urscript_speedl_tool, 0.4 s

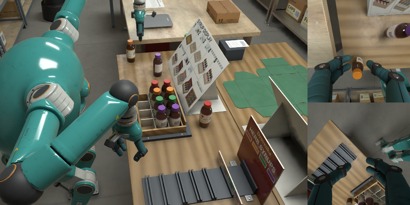R -66 664 506, 0 100 0, -85 0 52, 35, tips 0 -27 146, 12 25 147, -12 25 146. L -61 701 1300, 1 100 -1, 5 -1 -100, 36, tips 0 27 145, 12 -26 147, -12 -26 147. Base. Camera 856, 1 67 74, 100 -1 0

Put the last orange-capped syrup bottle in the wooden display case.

speedl(in_tool([0.000, 0.000, 0.000, 0.00, 0.00, 0.00]), a=5) # right
rq_move(185) # right
set_thumb([0.000, 0.000, 0.000]) # right
set_index([0.000, 0.000, 0.000]) # right
set_middle([0.000, 0.000, 0.000]) # right
speedl(in_tool([-0.124, -0.008, 0.033, 0.00, 0.00, 0.00]), a=5) # left
rq_move(181) # left
set_thumb([0.000, 0.000, 0.000]) # left
set_index([0.000, 0.000, 0.000]) # left
set_middle([0.000, 0.000, 0.000]) # left
set_base([0.000, 0.000, 0.000])
